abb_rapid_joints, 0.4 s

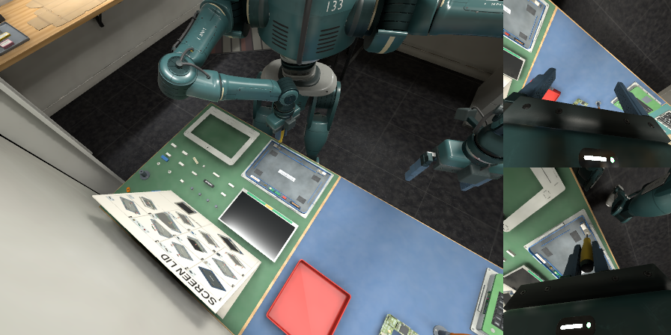R joints 89 12 -117 127 -108 70 -111, 240 -22 100, 0 0 -100, -77 64 -1, 19. L joints 126 66 -124 102 -77 87 -149, 436 368 292, 0 0 -100, 0 100 0, 110. Torso joints 464. Base. Camera 755 20 802, -45 -15 -88, -23 97 -4
T_ROB_R: MoveAbsJ [88.6,11.7,-117.0,126.9,-108.5,69.6,-111.4], vmax, fine, tool0;
T_ROB_R: g_MoveTo 19.4;
T_ROB_L: MoveAbsJ [126.0,66.3,-123.8,101.8,-76.6,87.1,-148.9], vmax, fine, tool0;
T_ROB_L: g_MoveTo 110.0;
Set_torso [463.6];
Set_base [0.0,0.0,0.0];

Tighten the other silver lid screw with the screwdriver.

T_ROB_R: MoveAbsJ [82.6,14.1,-112.6,126.6,-111.0,75.5,-69.3], vmax, fine, tool0;
T_ROB_R: g_MoveTo 0.0;
T_ROB_L: MoveAbsJ [126.0,66.2,-123.8,101.8,-76.5,87.2,-148.9], vmax, fine, tool0;
